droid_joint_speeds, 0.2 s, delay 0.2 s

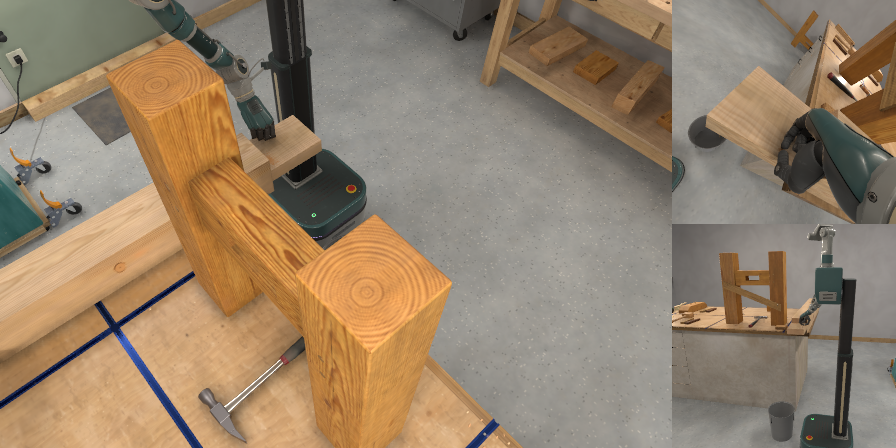R joints 0 104 -73 133 -33 -36 123, 234 -352 990, -4 0 -100, 100 -2 -4, 0, tips 17 36 106, 19 53 108, 7 43 72, -10 40 64, -21 39 57. Torso joints 904. Camera 1265 -947 2204, -44 37 -82, 66 75 -1

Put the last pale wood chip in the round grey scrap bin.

[0.00, 0.02, -0.06, 0.01, -0.09, -0.02, 0.07, 1.00, 0.000, 0.000, 0.000, 0.000, 0.000, 0.000, 0.000, 0.000, 0.000, 0.000, 0.000, 0.000, 0.000, 0.000, 0.000, 0.000]
